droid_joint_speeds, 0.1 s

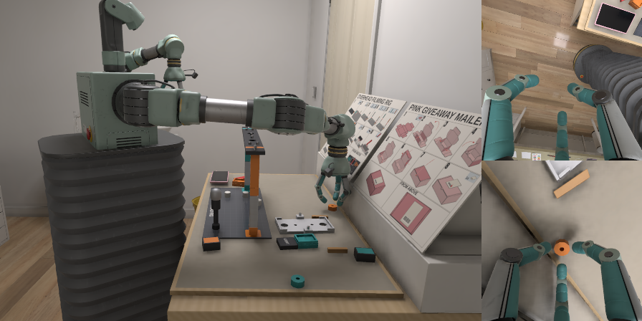R joints 88 39 -103 58 -111 91 84, 615 -363 50, 0 0 -100, 4 100 0, 39, tips 0 -28 147, 24 14 146, -24 14 146. L joints 134 69 -105 118 -113 133 -77, 356 359 322, 0 -1 -100, 20 -98 1, 61, tips 0 19 149, 43 -24 146, -42 -23 147. Torso joints 424. Base. Camera -213 -1093 455, 52 82 -25, 85 -53 1

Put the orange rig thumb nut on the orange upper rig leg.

[-0.10, -0.04, 0.02, -0.09, 0.01, -0.09, -0.01, 0.72, 0.000, 0.000, 0.000, 0.000, 0.000, 0.000, 0.000, 0.000, 0.000, 0.00, 0.00, 0.00, 0.00, 0.00, 0.00, 0.00, 0.57, 0.000, 0.000, 0.000, 0.000, 0.000, 0.000, 0.000, 0.000, 0.000, 0.000, 0.000, 0.000, 0.00]
